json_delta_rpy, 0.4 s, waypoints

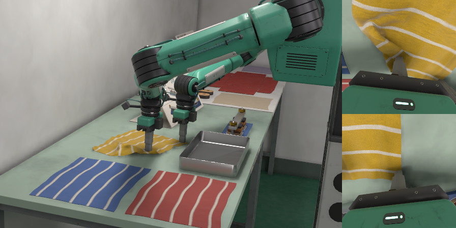R 443 -199 14, 0 0 -100, -17 -99 0, 0. L 531 -48 15, 0 -1 -100, -16 -99 1, 0. Base. Camera 57 1608 614, 23 -94 -26, -97 -25 6

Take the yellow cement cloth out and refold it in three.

{"right": {"position": {"x": -6.2, "y": -18.3, "z": -2.0}, "rotation": {"roll": 0.0, "pitch": 0.1, "yaw": 0.0}}, "left": {"position": {"x": -6.3, "y": 52.3, "z": -3.1}}, "base": {"forward": 0.0, "left": 0.1, "turn_left": 0.0}}
